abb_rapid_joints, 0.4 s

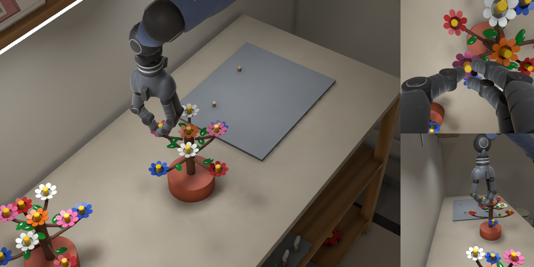R joints 122 1 -123 74 -69 41 -19, 861 101 237, -3 0 -100, -100 0 3, 4, tips 0 -14 177, 15 15 179, -15 10 177. Torso joints 550. Base. Camera 306 1153 1390, 27 -65 -71, -93 -36 -3
MoveAbsJ [121.9,0.8,-122.6,73.9,-68.8,40.6,-19.1], vmax, fine, tool0;
g_MoveTo 4.1;
Set_thumb [0.0,-14.4,176.8];
Set_index [15.2,14.9,178.7];
Set_middle [-15.2,9.6,177.2];
Set_torso [550.3];
Set_base [0.0,0.0,0.0];

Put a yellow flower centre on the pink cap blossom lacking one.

g_MoveTo 11.9;
Set_thumb [0.0,-18.5,177.1];
Set_index [15.2,20.0,179.0];
Set_middle [-15.2,14.6,177.2];
